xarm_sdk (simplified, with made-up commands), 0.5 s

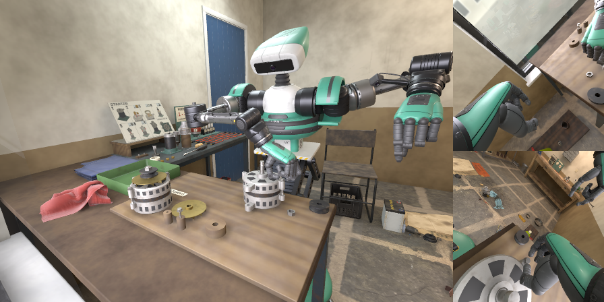R 411 140 100, 0 -1 -100, -25 97 -1, 8, tips 18 30 106, 18 63 108, 7 43 74, -9 41 66, -21 39 60. L 399 416 221, 0 1 -100, -98 21 0, 19, tips 15 -23 124, 15 -71 125, 6 -44 74, -10 -40 66, -21 -39 60. Base. Camera 1018 360 371, -79 -56 -25, -57 82 -5
right.set_servo_cartesian([411.2, 139.7, 100.2, -179.4, -0.3, -165.8])
right.set_gripper_position(71)
right.move_thumb(17.7, 30.3, 106.0)
right.move_index(17.7, 63.4, 107.6)
right.move_middle(6.7, 43.1, 74.0)
right.move_ring(-9.5, 40.5, 65.9)
right.move_little(-20.8, 38.7, 59.7)
left.set_servo_cartesian([399.4, 416.2, 221.1, 180.0, 0.5, -101.9])
left.set_gripper_position(167)
left.move_thumb(15.1, -23.2, 124.0)
left.move_index(15.2, -70.6, 125.4)
left.move_middle(5.9, -43.6, 74.0)
left.move_ring(-9.9, -39.6, 66.0)
left.move_little(-20.9, -38.7, 59.9)
base.move(0.0, 0.0, 0.0)

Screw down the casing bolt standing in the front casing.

right.set_servo_cartesian([410.1, 140.8, 99.8, -179.8, 0.2, -107.9])
right.move_thumb(17.8, 30.3, 106.0)
right.move_index(17.3, 63.3, 107.5)
right.move_middle(6.6, 43.2, 73.6)
right.move_ring(-9.5, 40.6, 65.9)
right.move_little(-20.6, 38.7, 59.8)
left.set_servo_cartesian([399.4, 416.4, 220.8, 179.9, 0.4, -101.9])
left.set_gripper_position(170)
left.move_thumb(14.9, -22.8, 124.3)
left.move_index(15.0, -70.8, 125.3)
left.move_middle(5.8, -43.5, 73.9)
left.move_ring(-10.0, -40.0, 65.4)
left.move_little(-20.6, -38.6, 59.8)
